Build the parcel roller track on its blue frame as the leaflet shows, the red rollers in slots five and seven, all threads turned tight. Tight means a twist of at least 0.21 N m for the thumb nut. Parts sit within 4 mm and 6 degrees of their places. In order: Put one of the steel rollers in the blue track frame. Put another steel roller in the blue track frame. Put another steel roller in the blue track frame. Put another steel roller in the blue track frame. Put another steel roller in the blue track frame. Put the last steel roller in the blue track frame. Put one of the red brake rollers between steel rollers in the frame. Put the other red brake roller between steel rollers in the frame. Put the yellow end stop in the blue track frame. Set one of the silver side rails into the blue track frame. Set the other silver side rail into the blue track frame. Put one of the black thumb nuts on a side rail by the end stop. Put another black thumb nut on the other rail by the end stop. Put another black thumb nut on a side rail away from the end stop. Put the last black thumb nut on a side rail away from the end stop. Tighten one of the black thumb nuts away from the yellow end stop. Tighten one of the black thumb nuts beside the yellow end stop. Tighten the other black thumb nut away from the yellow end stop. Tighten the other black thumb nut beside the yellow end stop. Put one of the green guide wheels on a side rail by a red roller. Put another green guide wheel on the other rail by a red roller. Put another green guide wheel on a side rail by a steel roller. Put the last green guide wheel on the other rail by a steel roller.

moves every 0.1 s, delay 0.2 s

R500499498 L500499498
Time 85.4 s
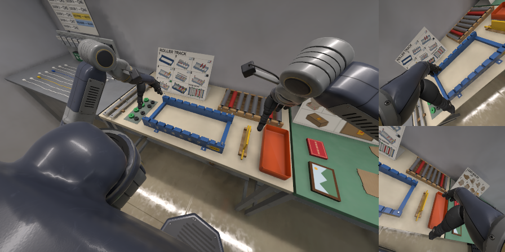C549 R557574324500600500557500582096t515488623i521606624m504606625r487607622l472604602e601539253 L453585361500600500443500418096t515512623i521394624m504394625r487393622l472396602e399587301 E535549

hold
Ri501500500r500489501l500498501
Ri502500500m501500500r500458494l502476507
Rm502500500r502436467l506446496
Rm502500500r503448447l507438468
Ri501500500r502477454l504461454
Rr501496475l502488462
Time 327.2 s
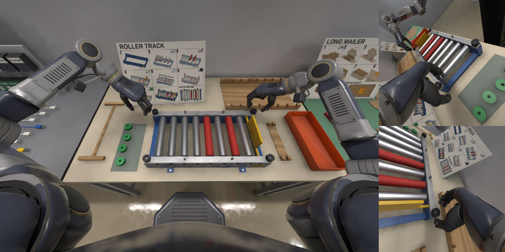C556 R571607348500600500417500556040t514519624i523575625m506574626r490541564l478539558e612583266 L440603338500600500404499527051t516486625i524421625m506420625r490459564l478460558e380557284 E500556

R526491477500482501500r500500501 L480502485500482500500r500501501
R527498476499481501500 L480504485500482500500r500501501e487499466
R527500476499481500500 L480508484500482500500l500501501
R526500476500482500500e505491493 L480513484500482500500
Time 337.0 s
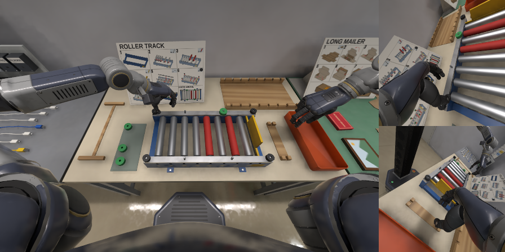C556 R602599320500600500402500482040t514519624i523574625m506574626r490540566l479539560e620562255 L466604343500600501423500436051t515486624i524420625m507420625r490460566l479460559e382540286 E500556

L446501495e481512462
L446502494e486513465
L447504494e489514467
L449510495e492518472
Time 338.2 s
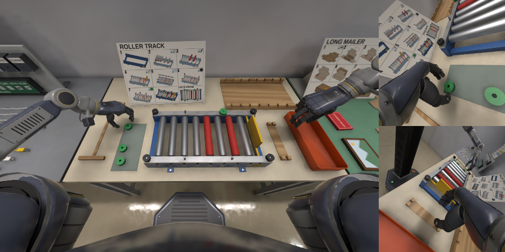C556 R602599320500600500402500482040t514519624i523574625m506574626r490540566l479539560e620562255 L417625339500600500423500436051t515486624i524420625m507420625r490460566l479461560e368564252 E500556

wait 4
L501499500
hold
hold
hold
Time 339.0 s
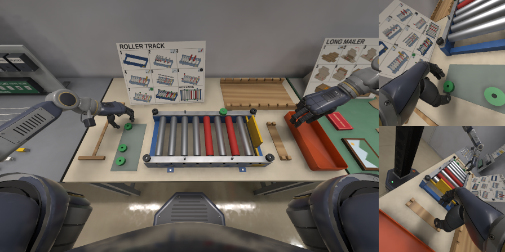C556 R602599320500600500402500482040t514519624i523574625m506574626r490540566l479539560e620562255 L418625339500600500423500436051t515486624i524420625m507420625r490460566l479461560e368564253 E500556

L500508499t500495500i500505500m500505500
L500517499
L500518500t500495500i500505500m500505500
L500514500t500496500i500505500m500505500e501505502
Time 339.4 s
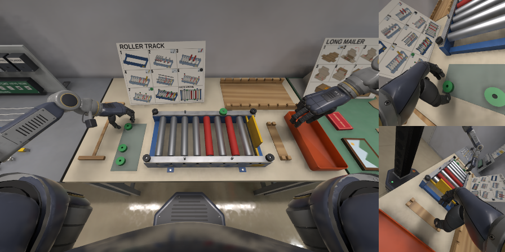C556 R602599320500600500402500482040t514519624i523574625m506574626r490540566l479539560e620562255 L418628339500600500423500436047t515484624i524423625m507422625r490460566l479461560e368565253 E500556

L500508499t500496500i500505500m500505500
L500502499t500496500i500505500m500505500
Lt500496500i500505500m500505500
Lt500496500i500505500m500505500
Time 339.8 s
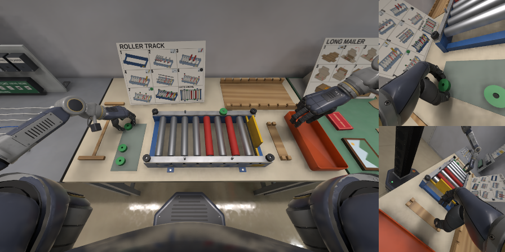C556 R602599320500600500402500482040t514519624i523574625m506574626r490540566l479539560e620562255 L418633339500600500423500436035t515479624i524429625m506429625r490460566l479461560e369568253 E500556

Lt500496500i500505500m500505500
Lt500499500i500501500m500501500
Lt500492498i500503499m500503498r500499499l500499499
L500497499t501485496i499506498m499506497r500500497l501500497
L500486499t502482496i499508498m499508497
L501473499r500500497l501500497
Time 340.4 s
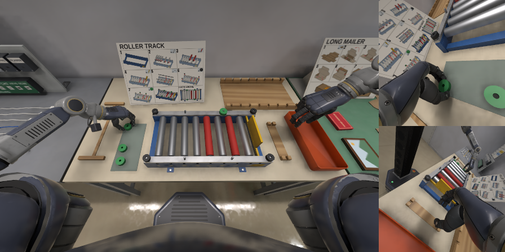C556 R602599320500600500402500482040t514519624i523574625m506574626r490540566l479539560e620562255 L418633339500600500423500436030t515477625i524433626m507433626r490460566l479461560e369568253 E500556

L506461497i499510497m500509497r500500497l501500497e497478500
L513455494t501484496r500500497e497472500
L523458489m500508497r500500497l500500498e498473500
L533465486r500500497l500500498e500475503
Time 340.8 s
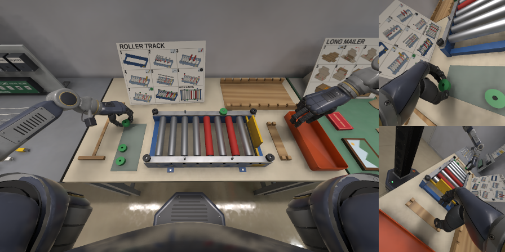C556 R602599320500600500402500482040t514519624i523574625m506574626r490540566l479539560e620562255 L419622339500600500423500436027t515475624i524433626m506434625r490460562l479461556e368562253 E500556

L541476483e501478507
L545486481m500507498r500499498l500499498e503480512
L547492480e505481517
L548496479e507482522
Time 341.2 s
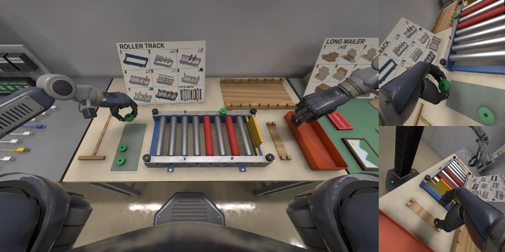C556 R602599320500600500402500482040t514519624i523574625m506574626r490540566l479539560e620562255 L433607333499600500423500436027t515475624i524433625m506434625r491460559l479461553e368551254 E500556

L548497479r499499499l500499499e511479527
L548497480e512489532
L549497480e513500537
L548497479r500499499l500499499e517510542
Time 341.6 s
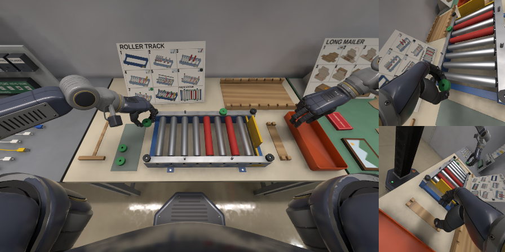C556 R602599320500600500402500482040t514519624i523574625m506574626r490540566l479539560e620562255 L454605324499600500423500436027t515475624i524433625m506434625r491459557l479460552e371541263 E500556

L548497479500499499500e523513546
L548497480
L548497480r500498499
L548497480
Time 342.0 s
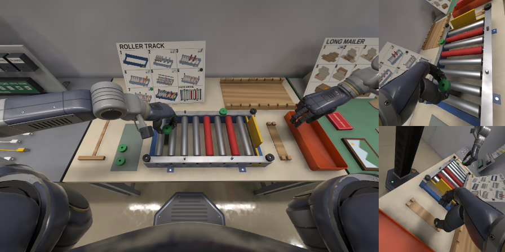C556 R602599320500600500402500482040t514519624i523574625m506574626r490540566l479539560e620562255 L475603315500600500423500436027t515475624i524433625m506434625r490458556l478458551e379544282 E500556

L548497479e553494544
L548497479e558494539
L548497479e562495532
L548497479e563496525
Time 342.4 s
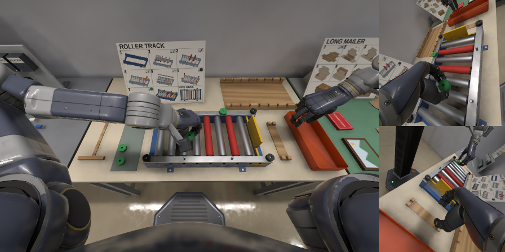C556 R602599320500600500402500482040t514519624i523574625m506574626r490540566l479539560e620562255 L497602307500600500424500435027t515475624i524433625m506434625r490457556l478458551e399542302 E500556

L547496479e562498518
L546498480e560500512
L542506481e555505507
L535515484e547510503
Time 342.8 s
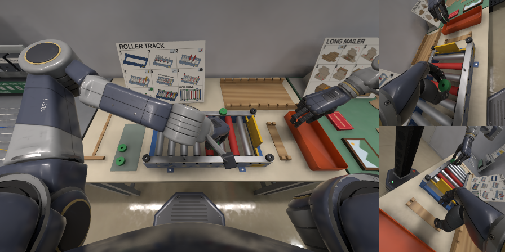C556 R602599320500600500402500482040t514519624i523574625m506574626r490540566l479539560e620562255 L518601298500600500424500435027t515475624i524433625m506434625r490457556l478458551e427540314 E500556

L521520490e530513501
L508520495e513512501
L501512498
L499503499
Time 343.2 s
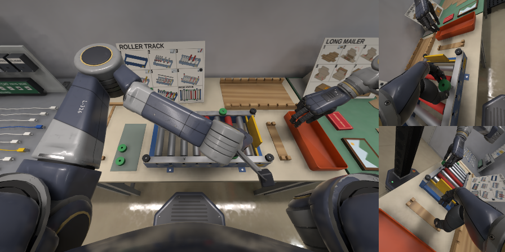C556 R602599320500600500402500482040t514519624i523574625m506574626r490540566l479539560e619562255 L533607292499600500424500435027t515475624i524433625m506434625r490457556l478458551e446544316 E500556

hold
Lt502483495
hold
hold
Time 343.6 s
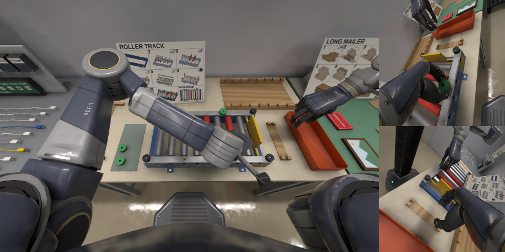C556 R602599320500600500402500482040t514519624i523574625m506574626r490540566l479539560e620562255 L534610292500600500424500435027t515475624i524433625m506434625r490457556l478458551e448546316 E500556

hold
L498499499
hold
hold
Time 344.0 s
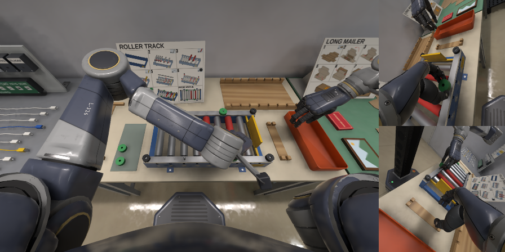C556 R602599320500600500402500482040t514519624i523574625m506574626r490540566l479539560e619562255 L534610292500600500424500435027t515475624i524433625m506434625r490457556l478458551e448546316 E500556

hold
L500501499
L500503499
L500504499
L500504499
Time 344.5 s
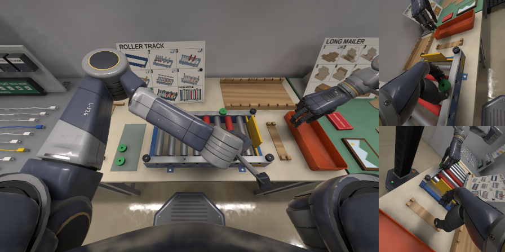C556 R602599320500600500402500482040t514519624i523574625m506574626r490540566l479539560e619562255 L534610292500600500424500435027t515475624i524433625m506434625r490457556l478458551e448546316 E500556

L499504499
L499504499
L499504499
L499504499
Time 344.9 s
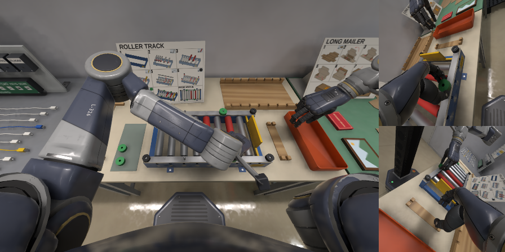C556 R602599320500600500402500482040t514519624i523574625m506574626r490540566l479539560e619562255 L534612292500600500424500435027t515475624i524433625m506434625r490457556l478458551e448547316 E500556

L499505499
L499505499
L499504499
L499504499
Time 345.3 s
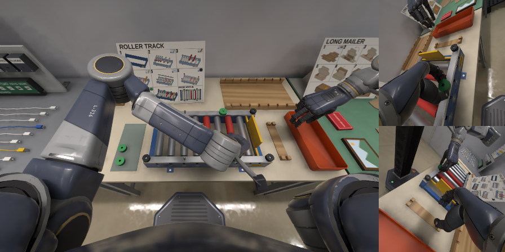C556 R602599320500600500402500482040t514519624i523574625m506574626r490540566l479539560e619562255 L534615292500600500424500435027t515475624i524433625m506434625r490457556l478458551e448549316 E500556

L499503499
Lt503483496i498510497
hold
hold
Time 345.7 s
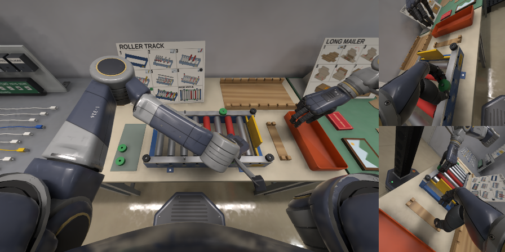C556 R602599320500600500402500482040t514519624i523574625m506574626r490540566l479539560e619562255 L534616292500600500424500435027t515475624i524433625m506434625r490457556l478458551e448550316 E500556

Lt501491498i499505499m500504499
L499499498t499500500i501500500m500499500
Lt500501500i500498500m500498500
L499497499t500502500i500497500m500497500
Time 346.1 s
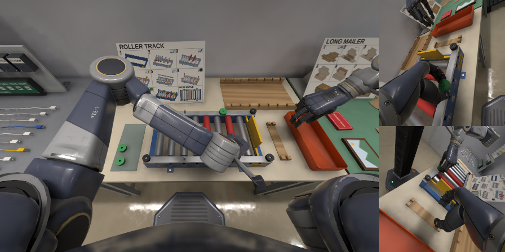C556 R602599320500600500402500482040t514519624i523574625m506574626r490540566l479539560e619562255 L534616292500600500424500435027t515476624i524433625m506434625r490457556l478458551e448550316 E500556

L499486499t500503500i500496500m500497500e499488499
L496473500t500508500i500492500m500490500r500501502l500501501
L483467501500502500500t500509500i500491500m500489500r500504504l500502505
L469470503500504500500t500506500r500501505l500501504
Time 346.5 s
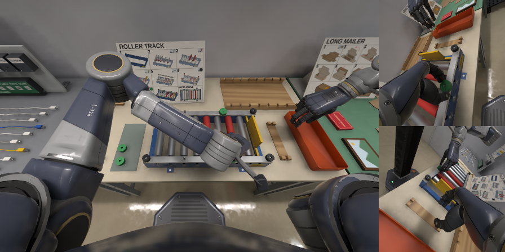C556 R602599320500600500402500482040t514519624i523574625m506574626r490540566l479539560e619562255 L534612291500600500424500435034t515479624i524429625m506430625r490457556l478458551e448548316 E500556

L456482506500506500500r500501503l501502504e444489495
L449495507500507500500r500500506l501501504e436495489
L447501507500507500500i500499500l501501504e431500482
L447502507500507500500r500501505e428503473
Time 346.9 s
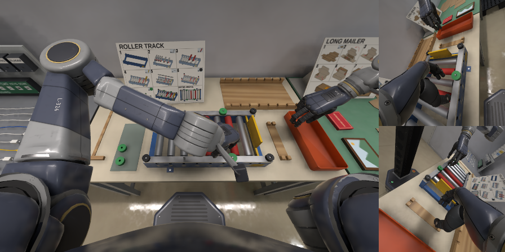C556 R602599320500600500402500482040t514519624i523574625m506574626r490540566l479539560e619562255 L519602294500600500419500441050t515486624i524421625m506420625r490459560l478461555e432541315 E500556

L447501507500507500500e428505463
L446501507499507501500l500500501e432504453
L446502507499507501500e435502443
L446502507500507500500e444505435
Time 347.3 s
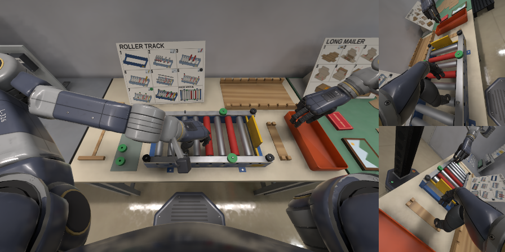C556 R602599320500600500402500482040t514519624i523574625m506574626r490540566l479539560e620563255 L496603297500600501413501450051t515486624i524420625m506420625r490460566l479461559e400542303 E500556

L446502508500507500500
L446502508500507501500
L446502508500507501500
L446501508500507500500
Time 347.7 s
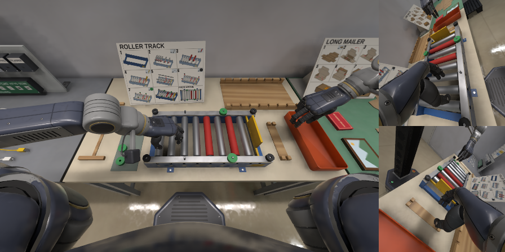C556 R602599320500600500402500482040t514519624i523574625m506574626r490540566l479539560e620562255 L473604301501600500409501459051t515486624i524420625m506420625r490460566l479461559e375545276 E500556

L446501507500507500500e491520450
L446502507500507501500e496515460
L446503507500508501500e499515469
L447504508500508501500e501511480
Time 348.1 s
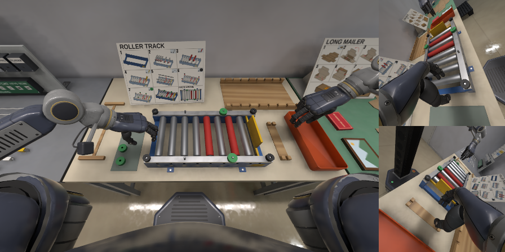C556 R602599320500600500402500482040t514519624i523574625m506574626r490540566l479539560e620562256 L450604305501600500405501468051t515486624i524420625m506420625r490460566l479461559e367555249 E500556

L449511508500507502500e501511486
L453521506500506502500e502514491
L465532504499505501500e502517496
L478539502e503518500
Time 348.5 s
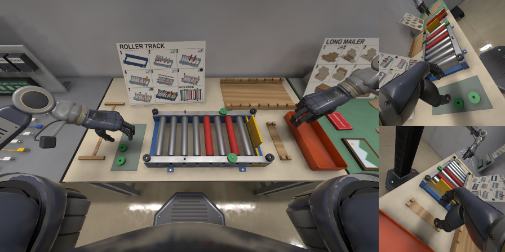C556 R602599320500600500402500482040t514519624i523574625m506574626r490540566l479539560e620562256 L427608308501600501402501478051t515486624i524420625m506420625r490460566l479461559e367561237 E500556

L489535501500501501500e503515501
L496525500
L500513499
hold
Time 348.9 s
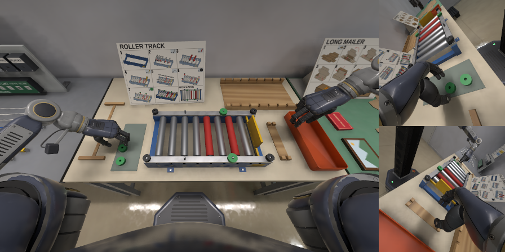C556 R602599320500600500402500482040t514519624i523574625m506574626r490540566l479539560e620562255 L419623309501600500402501482051t515486624i524420625m506420625r490460566l479461559e368569236 E500556

L500500499
hold
L500501499t500496500i500504500m500505500
L500508500t500495500i500505500
L500515500500501500500i500505500m500505500
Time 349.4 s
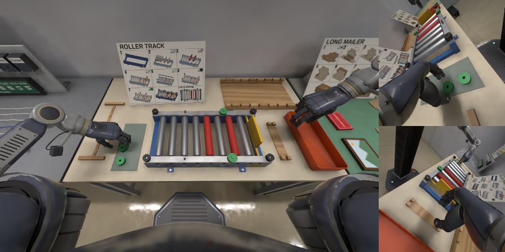C556 R602599320500600500402500482040t514519624i523574625m506574626r490540566l479539560e620562256 L419625309500600500402500482051t515486624i524420625m506420625r490460566l479461559e368571236 E500556

L500517499t500496500i500505500m500505500
L501514499t500496500i500505500m500505500
L500507499i500505500m500505500
L500502499t500496500i500505500m500505500
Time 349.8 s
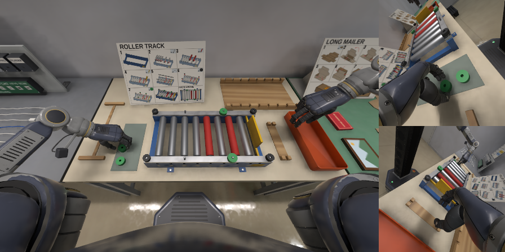C556 R602599320500600500402500482040t514519624i523574625m506574626r490540566l479539560e620562256 L419631310500600500401500483040t515481624i524426625m506426625r490460566l479461559e369574236 E500556

Lt500496500i500505500m500505500
Lt500496500i500505500m500505500
Lt500501500i500505500m500500499
Lt500496499i499502499m500503499
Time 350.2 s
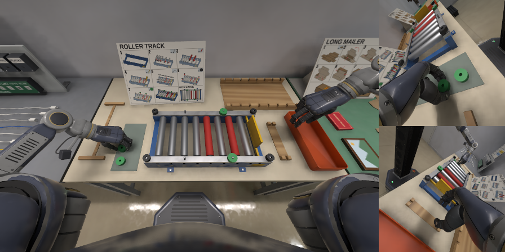C556 R602599320500600500402500482040t514519624i523574625m506574626r490540566l479539560e620562256 L419633310500600500401500483031t515477624i524432625m506431626r490460566l479461559e370575236 E500556

Lt501488498i499504499m500505498r500500498l500499498
L500497500t502483496i499505498m500507498r500500497l501500497
L500486500t501487497i499504499m500505498e497490502
L502473500t501487497i499506498m500507498r500500497l501499497e495483501
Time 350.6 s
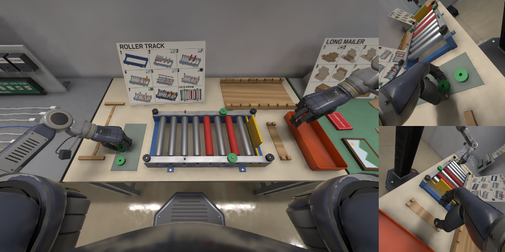C556 R602599320500600500402500482040t514519624i523574625m506574626r490540566l479539560e620562256 L419633310500600500401500483029t515477624i524434625m506433625r490460566l479461559e370575236 E500556

L506461502500499500500r500500497l501500498e495480505
L512454505500497500500i499507498l500500498e496479511
L522457511500495500500m500508497r500500497l500500498e496479518
L531465516500493500500t501485496i499507498m500509497l500500498e497480526
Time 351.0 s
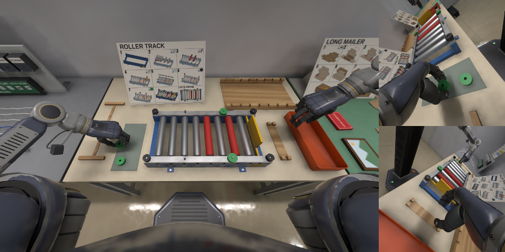C556 R602599320500600500402500482040t514519624i523574625m506574626r490540566l479539560e620562256 L420622310500600500402500482027t515476624i524434625m506433625r491460562l479460555e368569237 E500556

L539476521500492500500t501484496i499508498r500500497l500499498e500484536
L543485523500491500500t501483496r499499498l500499498e503486541
L545491524500490499500m499510497e506485543
L546494524501490499500r500499499l500499499e510484546
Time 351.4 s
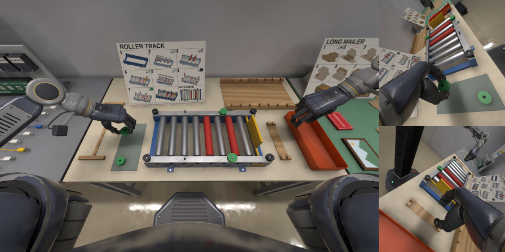C556 R602599320500600500402500482040t514519624i523574625m506574626r490540566l479539560e620562256 L433607317499600500404499473027t515476624i524434625m506433625r491460559l479460553e367560248 E500556

L546496524501490500500e515483548
L546496525501490500500r500499499l500499499e519483548
L545496525501490499500e525480547
L545496525501490499500e527482544
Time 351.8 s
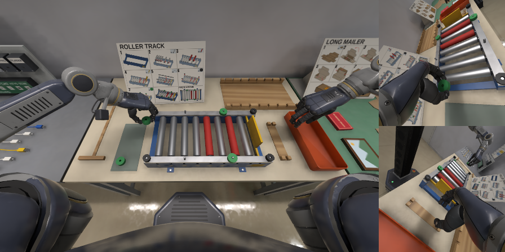C556 R602599320500600500402500482040t514519624i523574625m506574626r490540566l479539560e620563255 L454604328499600499409499459027t515476624i524434625m506433625r490459557l479459552e371552268 E500556

L545496525501489500500r500499499e533484544
L544497525501490500500e536486541
L540505523501491500500e536493536
L534513519501492500500e532498529
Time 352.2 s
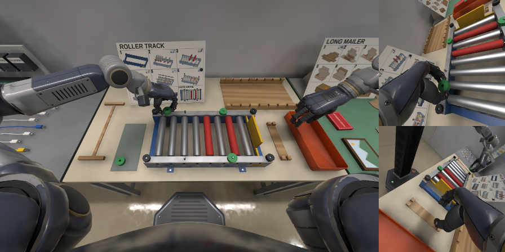C556 R602599320500600500402500482040t514519624i523574625m506574626r490540566l479539560e620562255 L474601339500600500416500445027t515476624i524434625m506433626r490458557l478458551e384544288 E500556

L520520511501495500500
L507521505501497500500
L500514501
hold
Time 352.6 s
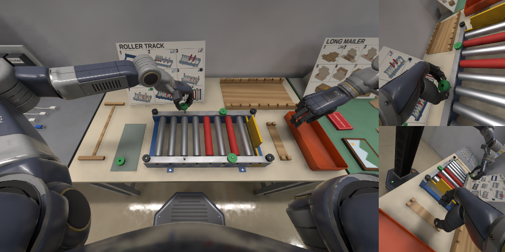C556 R602599320500600500402500482040t514519624i523574625m506574626r490540566l479539560e619562255 L489606347500600500423500437027t515476624i524434625m506433626r490458556l478458551e397543301 E500556

hold
hold
L499501500
L499503500
